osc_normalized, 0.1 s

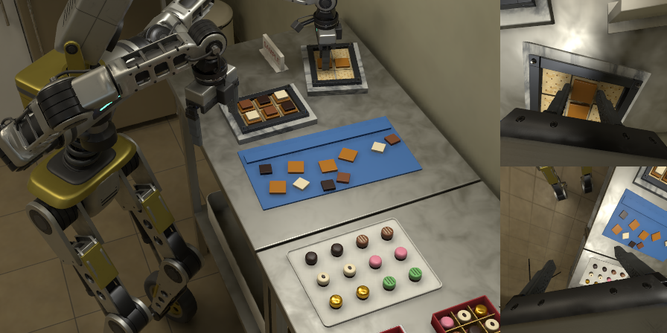R 403 22 315, 0 0 -100, 0 100 0, 110. L 277 660 43, 0 0 -100, -62 78 0, 49. Base. Camera 1203 -876 1329, -45 57 -69, 81 59 -4

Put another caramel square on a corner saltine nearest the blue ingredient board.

[0.000, 0.000, 0.000, 0.000, 0.000, 0.000, -1.00, 0.029, -0.037, 0.044, 0.000, 0.001, 0.027, 0.12, 0.000, 0.000, 0.000]
